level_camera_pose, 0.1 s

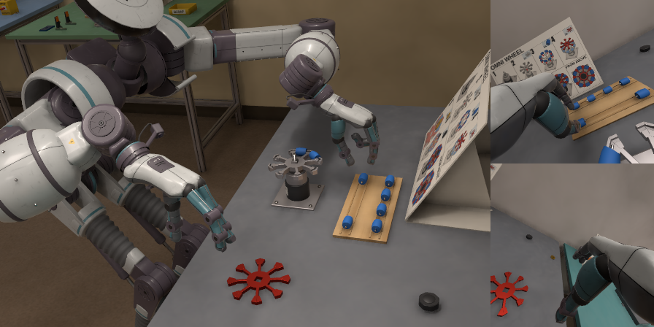R -163 614 814, 20 94 -26, 73 -32 -60, 119, tips 21 -14 152, 30 130 154, 6 130 155. L 194 735 1222, 12 98 -16, -93 16 34, 16, tips 22 -32 154, 23 -84 155, 9 -54 93. Camera 815, -6 50 86, 99 13 0
R459653453520594474573468440119t500500500i500500500m500500500 L548684555512598484407516534016t500500500i500500500m500500500

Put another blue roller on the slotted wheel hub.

L550688555512598485406516531016
